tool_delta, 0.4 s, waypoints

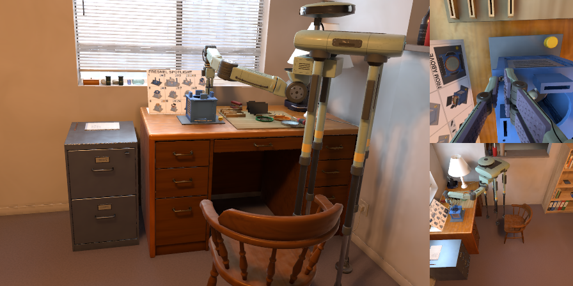R -20 412 2309, 0 100 0, 21 0 -98, 8. Base. Camera 576, 1 31 95, 100 -5 0

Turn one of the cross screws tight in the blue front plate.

R500497502500500546492 B500500500
